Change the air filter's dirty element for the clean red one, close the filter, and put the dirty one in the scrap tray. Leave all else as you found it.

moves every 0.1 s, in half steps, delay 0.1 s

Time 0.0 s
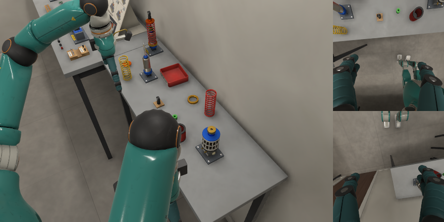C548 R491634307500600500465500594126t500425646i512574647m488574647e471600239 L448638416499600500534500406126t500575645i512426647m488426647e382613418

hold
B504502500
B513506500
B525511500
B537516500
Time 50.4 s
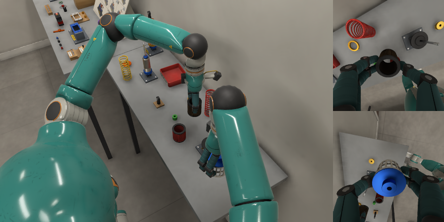C548 R524660345499600500425499433050t500466645i512533646m488534647e525622273 L511671410500600500503500400041t500530645i512471647m488472647e449614447

L460548589500472500500e437528544
L460550586501476501500
L464550579501478501500
R500498500 L473550563500482500500
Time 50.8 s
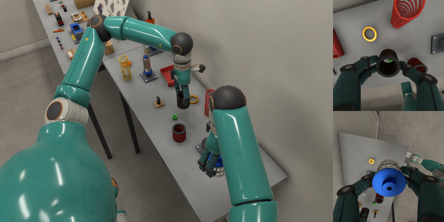C548 R524660345499600500425499433050t500466645i512533646m488534647e525622273 L502681429499600500523500403041t500530645i512471647m488472647e435621457

L481546542500490500500
L489544521
L497540506501498499500
L500530500
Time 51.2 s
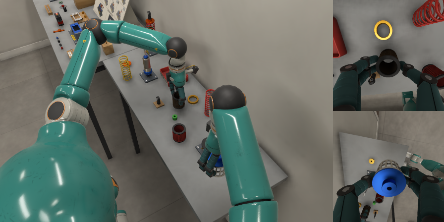C548 R524660345500600500425499433050t500466645i512533646m488534647e525622273 L499692437499600500530500405041t500530645i512471647m488472647e429626461

L500518500
L500508500
hold
hold
Lt500490497i500508498m500508498
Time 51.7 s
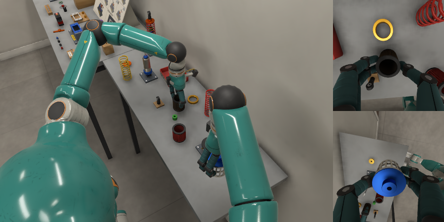C548 R524660345500600500425499433050t500466645i512533646m488534647e525622273 L499695437500600500530500405042t500530645i512471647m488472647e429627461

Lt500497499i500503499m500503499
L500502500500498500500t500501500i500499500m500499500
Lt500502500i500498500m500498500
Lt500503500i500497500m500497500
L500498500t500504500i500496500m500496500
L501488499499502501500t500507500i500493500m500492500
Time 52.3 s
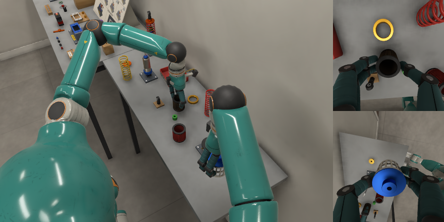C548 R524660345499600499425499433050t500466645i512533646m488534647e525622273 L499695437500600500531500405047t500532645i512468646m488470646e429627461

L501474499i500495500
L500458497500502500500
L499450493500504500500e496480493
L498456469500514500500
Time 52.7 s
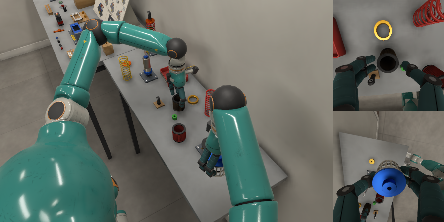C548 R524660345499600499425499433050t500466645i512533646m488534647e525622273 L499690437500600500530500405059t500539645i512463646m488463646e429626461

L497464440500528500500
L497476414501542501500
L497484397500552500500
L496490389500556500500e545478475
